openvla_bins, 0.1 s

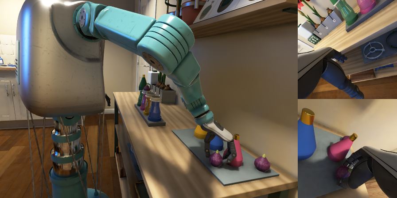R 243 204 596, -5 97 24, 90 15 -41, 39, tips 15 17 125, 21 71 126, 4 71 126. L -340 48 1207, -5 97 24, -77 11 -63, 96, tips 15 12 123, 21 -106 124, 4 -106 125. Base. Camera 368, 5 -97 -24

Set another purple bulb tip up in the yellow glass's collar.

128 128 128 128 128 128 61 128 129 128 128 128 128 128 128 128 128 128 128 128 128 128 255 128 128 128 128 128 128 128 128 128 128 128 128
